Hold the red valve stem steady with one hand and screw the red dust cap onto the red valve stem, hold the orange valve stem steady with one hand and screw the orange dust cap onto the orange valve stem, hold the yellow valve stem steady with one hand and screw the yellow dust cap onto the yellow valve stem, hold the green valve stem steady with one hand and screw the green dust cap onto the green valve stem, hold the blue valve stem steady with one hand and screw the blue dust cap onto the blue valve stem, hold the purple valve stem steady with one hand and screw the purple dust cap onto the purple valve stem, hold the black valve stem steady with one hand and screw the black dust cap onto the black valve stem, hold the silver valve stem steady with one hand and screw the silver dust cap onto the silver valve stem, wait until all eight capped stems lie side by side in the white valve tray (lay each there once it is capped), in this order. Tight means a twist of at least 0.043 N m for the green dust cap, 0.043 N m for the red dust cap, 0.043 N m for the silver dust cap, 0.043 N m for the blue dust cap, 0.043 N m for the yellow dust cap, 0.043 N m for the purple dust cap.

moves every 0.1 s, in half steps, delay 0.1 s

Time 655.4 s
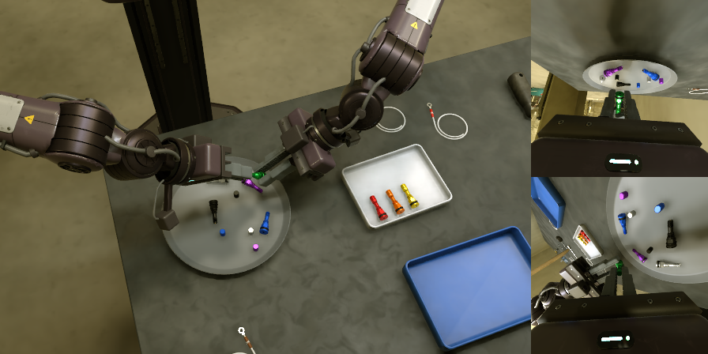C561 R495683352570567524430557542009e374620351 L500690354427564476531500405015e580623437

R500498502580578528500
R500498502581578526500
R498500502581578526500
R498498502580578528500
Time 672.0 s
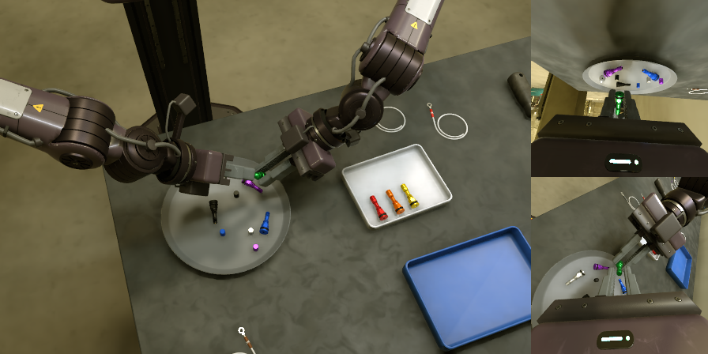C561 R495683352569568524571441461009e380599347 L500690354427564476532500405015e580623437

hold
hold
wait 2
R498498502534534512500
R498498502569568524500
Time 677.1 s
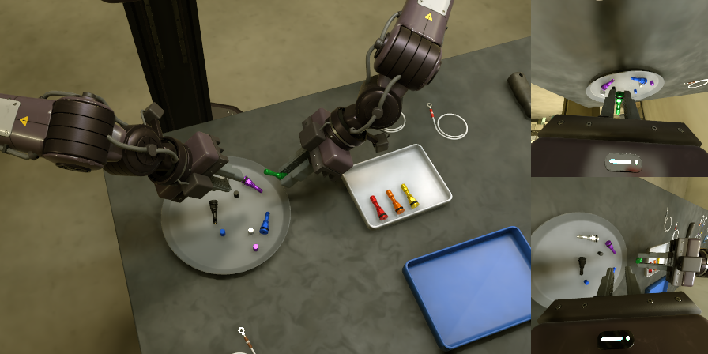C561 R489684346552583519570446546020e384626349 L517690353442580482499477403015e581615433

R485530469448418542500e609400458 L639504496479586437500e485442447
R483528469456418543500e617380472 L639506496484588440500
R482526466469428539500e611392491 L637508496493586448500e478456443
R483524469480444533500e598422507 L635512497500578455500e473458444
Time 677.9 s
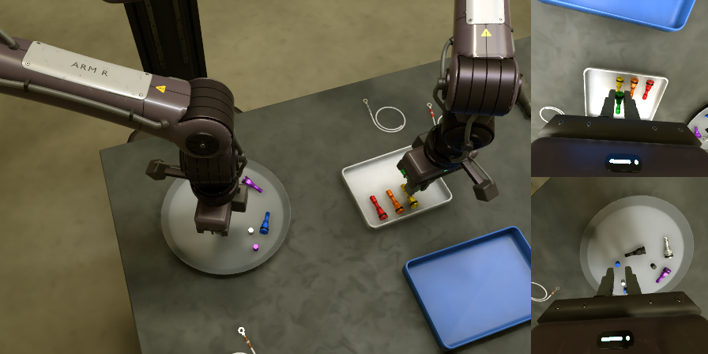C561 R485695333500600500511500599020e416598345 L575695350497600505407499464015e574599416

L524502500
hold
L498498502
hold
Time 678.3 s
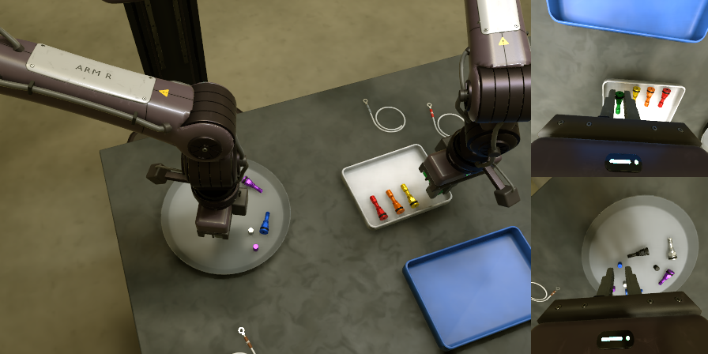C561 R485695333500600500511500599020e417598345 L580695350498600505406500465015e574600416

hold
R498502502 L497502504
R495506503 L499508504
R495514503 L499514504
R495522503 L499520504
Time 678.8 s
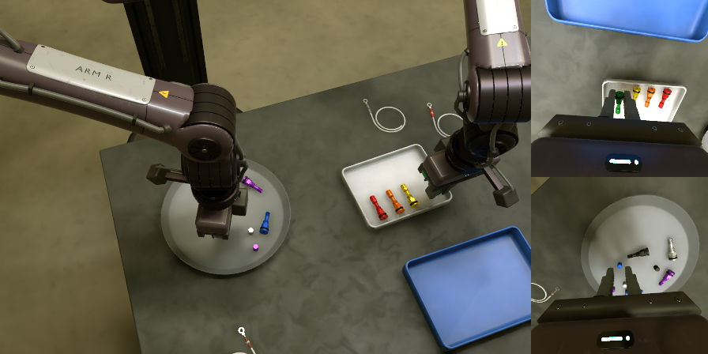C561 R484697333500600500511500599020e417599345 L580697350498600505406500465015e574601416

R497524504 L500522502
R498522502 L498522502
R498516502 L498516502
R498508502500500500480 L498508502498502498514
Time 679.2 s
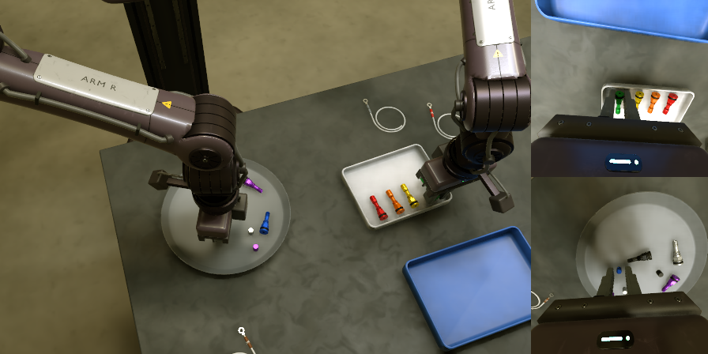C561 R484702333500600500512500599020e417602345 L580702350498600505406500465015e573603415

R498502502 L498500502498502498506
L497498504500500500500
hold
hold
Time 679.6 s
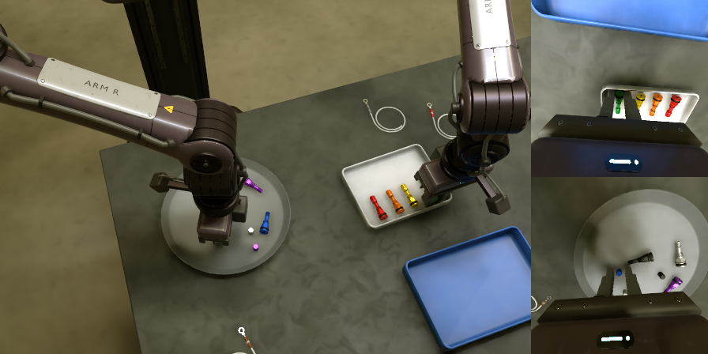C561 R484703333500600500512500599015e418602345 L580703350498600505406500466029e573603415

hold
L496496501
R498488502 L498486502
R498476502 L498472502
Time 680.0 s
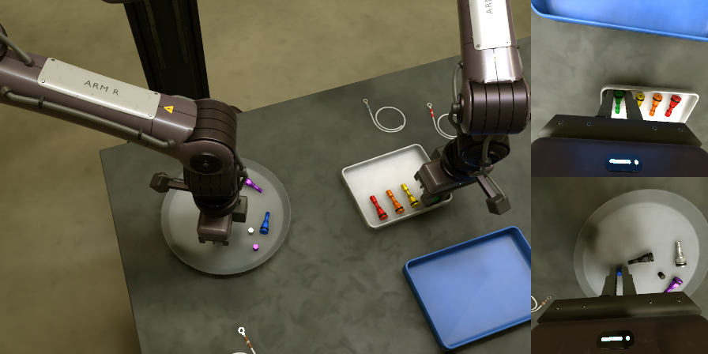C561 R484703333500600500511500599009e417602345 L580703350498600505406500466021e574603415

R497462504500498498500 L493456503
R497452506501492496500 L486448501500502500500
R497460508501474492500 L464460496500508500500
R500472514502452486500e472476499 L437478491498514500500
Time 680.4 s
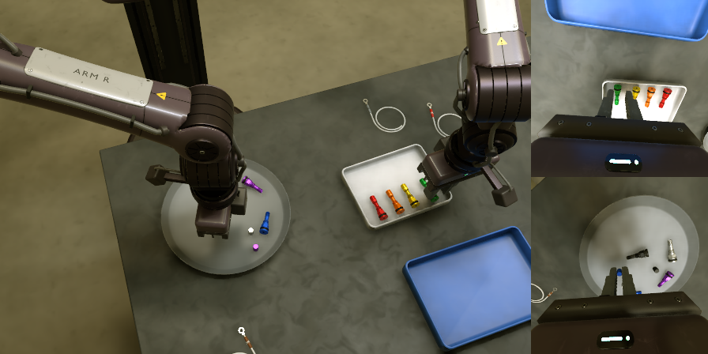C561 R484694334502600500506500600009e413597344 L578693350498600504406500467021e574599416

R498480520502430478500e456478498 L407492488498522500500e486492477
R499482526499412471500e441482498 L385498484498528500500
R499482526492404466500 L371500481498532500500
R499482528487402461500 L365504480498534500500
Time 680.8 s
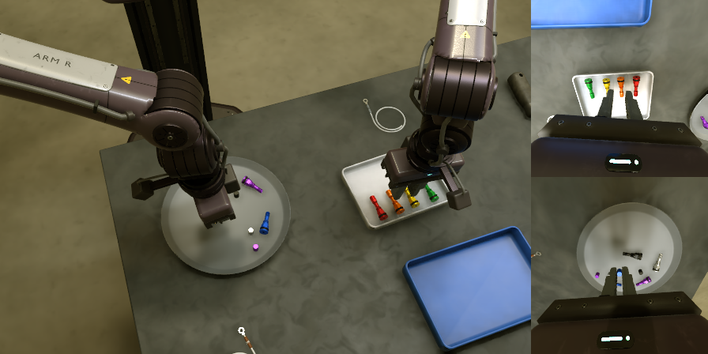C561 R485690338518598506450504586009e401593344 L556692346499600503401500485021e570597411

R499480530481402460500 L365504480496532499500
R501480531477404459500e444492508 L367508481496530501500
R501480531469406456500e443492512 L369508481498526502500
R501480529464408453500e447498513 L375508482498522500500
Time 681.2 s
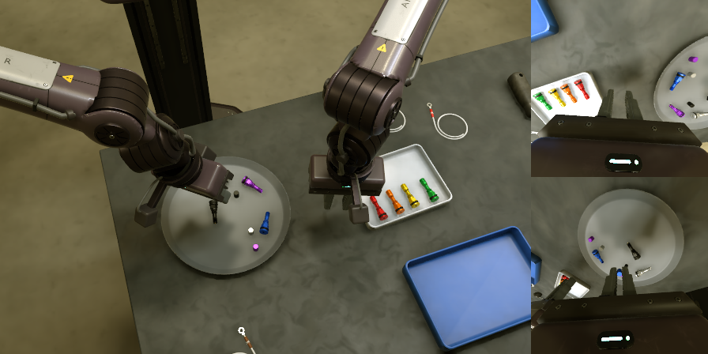C561 R485686345541590513411537527009e387591346 L527694341500600501400500509021e560599398

R499478528457412454500 L391508485498514500500e432502447
R501478529453418453500 L415506489e438490459
R501482529455426455500e455518512 L448504495500502500500e458492474
R502482525458438460500e455530512 L476500498
